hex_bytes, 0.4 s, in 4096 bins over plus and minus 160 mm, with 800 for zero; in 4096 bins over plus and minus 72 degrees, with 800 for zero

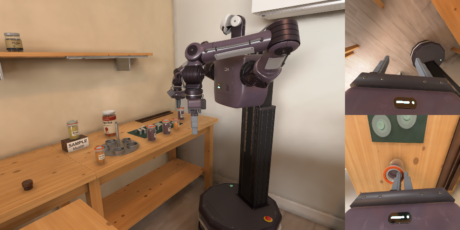R 37 383 1766, 0 100 0, -82 0 57, 7. L 77 260 797, 1 100 0, 5 0 100, 73. Base. Camera 494, -1 25 97, 100 3 0

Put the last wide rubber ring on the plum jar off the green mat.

7F67FD80A800800800D0B80080080080080080056B800800800
